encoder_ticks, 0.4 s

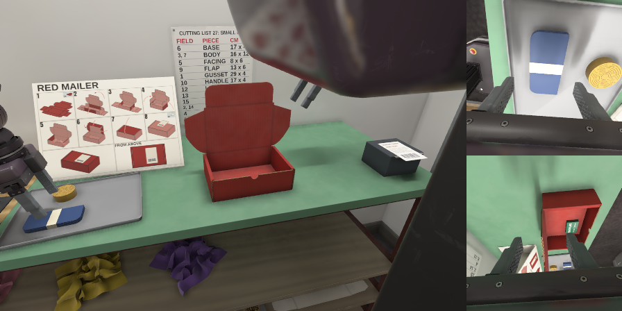R joints 90 50 -111 86 -50 25 41, 530 -184 217, 0 50 -86, -100 0 0, 62. L joints 45 71 -76 67 -59 11 -2, 402 502 69, 2 -21 -98, 100 8 0, 84. Torso joints 927. Base. Camera -144 192 434, 85 -21 -48, -24 -97 0
3071,2616,788,3026,1480,2335,2510,62,2560,2858,1189,2808,1382,2170,2024,84,927,0,0,2048

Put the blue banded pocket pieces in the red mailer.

3071,2617,788,3027,1480,2334,2510,62,2532,2791,1173,2712,1424,2185,1993,77,927,0,0,2048
